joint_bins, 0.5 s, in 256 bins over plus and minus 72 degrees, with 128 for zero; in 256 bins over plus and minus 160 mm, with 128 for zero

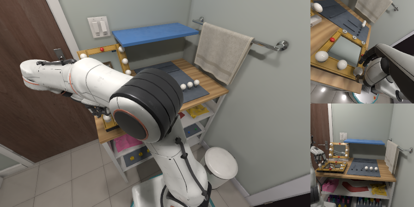R joints -41 16 88 -71 125 88, 492 224 104, 0 0 -100, -1 -100 0, 47, tips 21 32 177, 34 100 178, 9 101 178, -14 58 90, -31 56 81. Torso joints 335. Base. Head -20 45. Camera 18 130 584, 67 -24 -71, -34 -94 0

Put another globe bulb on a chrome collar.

144 111 135 137 104 96 86 128 128 128 128 128 128 128 128 128 128 127 130 128 128 130 128 128 128 128 128 128
